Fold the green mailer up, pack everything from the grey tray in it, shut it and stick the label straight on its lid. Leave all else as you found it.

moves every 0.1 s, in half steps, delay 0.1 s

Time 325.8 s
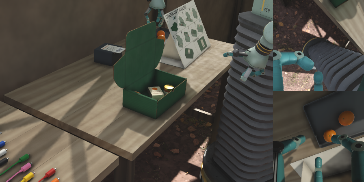C528 R536654758497600504600502508065t500459646i535520647m465520646e605577763 L611646559476591533446459573084t500612626i516491608m484490608e678581494

R553526603493524497500e532508513 Le496500503
R551532598495516497500e523510509
R547536591498510499500e517510506
R535528566
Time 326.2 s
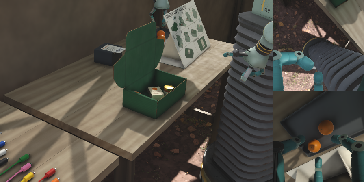C528 R545660776500600500600500495065t500459646i535520647m465520646e612578766 L611646559476591533446459573084t500612626i516491608m484490608e678581494

R520514536
hold
hold
hold
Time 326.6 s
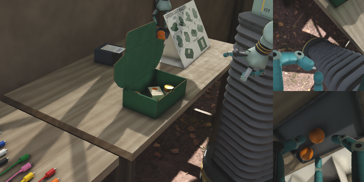C528 R548663783500600500600500493065t500459646i535520647m465520646e613579767 L611646559476591533446459573084t500612626i516491608m484490608e678581494

hold
hold
R502496496
R503496495
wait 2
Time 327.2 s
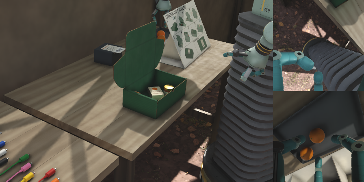C528 R548663782500600500600500493065t500459646i535520647m465520646e613579767 L611646559476591533446459573084t500612626i516491608m484490608e678581494

hold
R501522494
R501548489
R500570491
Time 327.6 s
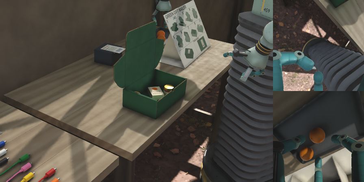C528 R548665782500600500600500493065t500459646i535520647m465520646e613579767 L611646559476591533446459573084t500612626i516491608m484490608e678581494

R500574496
R503564499
R503548499
R504526500
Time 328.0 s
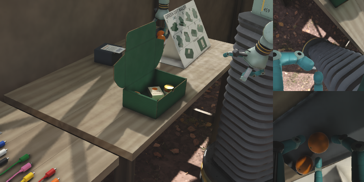C528 R548678781500600500600500493065t500459646i535520647m465520646e606580763 L611646559476591533446459573084t500612626i516491608m484490608e678581494

hold
hold
hold
Rt500504500i496498500m504498500
Rt500505500
